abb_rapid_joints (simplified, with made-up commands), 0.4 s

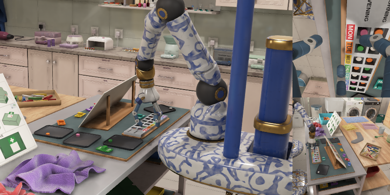R joints -52 29 -71 137 32 44 -14, 322 -72 60, -13 -6 -99, 86 -50 -9, 70, tips 0 -43 145, 37 21 145, -38 22 146. Torso joints 483. Base. Camera -312 1440 608, 39 -88 -26, -91 -41 4
MoveAbsJ [-51.6,28.5,-71.4,137.5,31.6,44.0,-14.2], v10, fine, tool0;
g_MoveTo 70.2;
Set_thumb [0.0,-43.5,145.1];
Set_index [36.7,21.0,145.4];
Set_middle [-37.7,21.7,145.7];
Set_torso [483.3];
Set_base [0.0,0.0,0.0];

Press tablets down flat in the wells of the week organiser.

MoveAbsJ [-47.1,30.5,-66.0,138.0,35.3,41.1,-16.7], v60, fine, tool0;
g_MoveTo 69.9;
Set_thumb [0.0,-43.3,145.1];
Set_index [37.7,21.3,146.2];
Set_middle [-37.9,22.2,145.8];
Set_base [-0.1,0.0,0.0];
